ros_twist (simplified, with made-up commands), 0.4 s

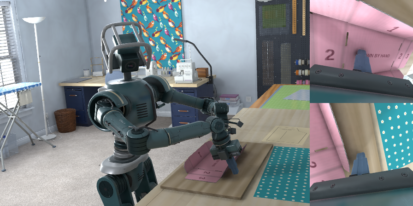R 579 -149 44, 29 19 -94, 96 -3 29, 0. L 463 61 28, 15 -39 -91, -1 -92 40, 0. Base. Camera 993 -1512 639, -47 86 -21, 88 47 -8

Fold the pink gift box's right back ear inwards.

right_twist: {linear: {x: -0.097, y: -0.017, z: 0.008}, angular: {x: 0.00, y: 0.00, z: -0.07}}
right_gripper: {position: 0.000}
left_twist: {linear: {x: 0.000, y: 0.000, z: 0.000}, angular: {x: 0.00, y: 0.00, z: 0.00}}
left_gripper: {position: 0.000}
cmd_vel: {linear: {x: 0.000, y: 0.000}, angular: {z: 0.000}}
